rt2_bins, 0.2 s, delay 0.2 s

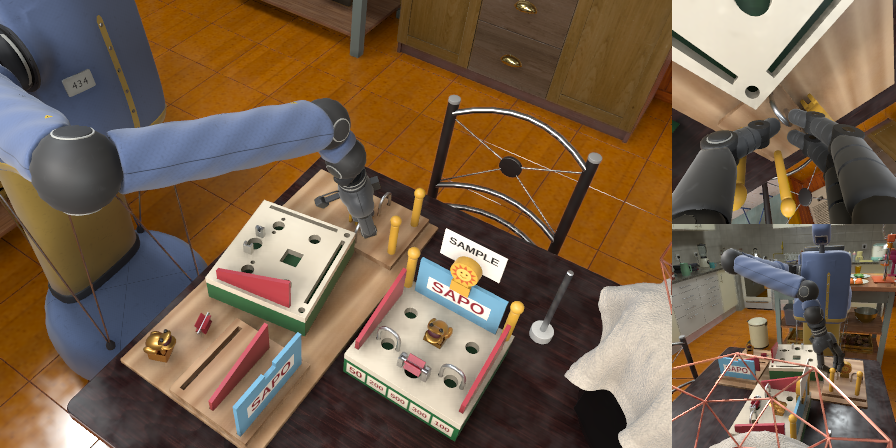R 786 122 86, 2 35 -93, -73 64 23, 9, tips 0 -16 177, 15 15 178, -15 16 178. Base. Camera 1229 -756 1139, -34 58 -74, 84 54 3

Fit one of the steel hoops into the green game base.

0 128 128 128 128 128 128 255 128 127 128 128 130 128 128 126 128 128 128 128
